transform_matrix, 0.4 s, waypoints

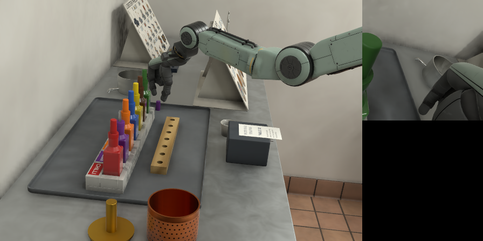R 753 -481 63, 3 -4 -100, 70 -71 5, 17, tips 20 31 148, 20 82 150, 8 52 90, -13 48 80. Base. Camera 567 944 594, 7 -91 -40, -99 -10 6
matrix: 0.712 0.701 0.035 0.753 0.702 -0.711 -0.039 -0.481 -0.002 0.052 -0.999 0.063; gripper: 0.017; thumb: 0.020 0.031 0.148; index: 0.020 0.082 0.150; middle: 0.008 0.052 0.090; ring: -0.013 0.048 0.080
base: 0.000 0.000 0.000

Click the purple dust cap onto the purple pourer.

matrix: 0.712 0.701 0.035 0.753 0.702 -0.711 -0.039 -0.481 -0.002 0.052 -0.999 0.045; gripper: 0.009; thumb: 0.020 0.036 0.148; index: 0.021 0.076 0.150; middle: 0.008 0.052 0.089; ring: -0.013 0.048 0.079
base: 0.000 0.000 0.001
